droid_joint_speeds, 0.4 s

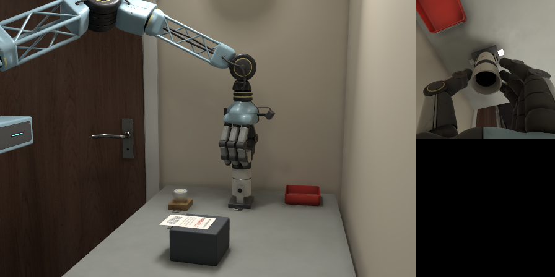R joints -56 62 -48 75 47 63 118, 764 417 991, 1 1 -100, -41 -91 -1, 57, tips 0 -41 176, 30 37 178, 0 39 179, -30 37 178. Torso joints 596. Camera 858 -1001 1272, -14 98 -15, 99 14 0

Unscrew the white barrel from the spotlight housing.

[0.00, 0.00, 0.00, 0.00, 0.00, 0.00, 0.00, 0.75, 0.000, 0.092, -0.036, 0.000, -0.049, -0.013, 0.000, -0.049, -0.014, 0.000, -0.045, -0.013, 0.000]
